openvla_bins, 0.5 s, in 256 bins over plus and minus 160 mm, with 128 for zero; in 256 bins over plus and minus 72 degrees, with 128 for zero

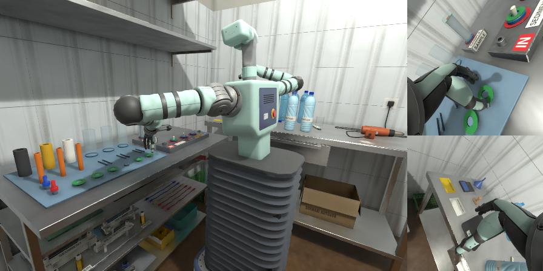R 313 -296 1429, -3 96 27, 11 -26 96, 81, tips 13 -10 103, 18 89 104, 3 90 105. L -282 69 1018, -3 96 27, 62 23 -75, 51, tips 13 -7 105, 20 -71 105, 5 -71 106. Base. Camera 393, 3 -96 -26

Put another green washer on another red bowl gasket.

128 128 128 128 128 128 255 128 128 128 128 128 128 128 128 128 127 131 127 128 128 128 163 128 128 128 128 128 128 128 128 128 128 128 128
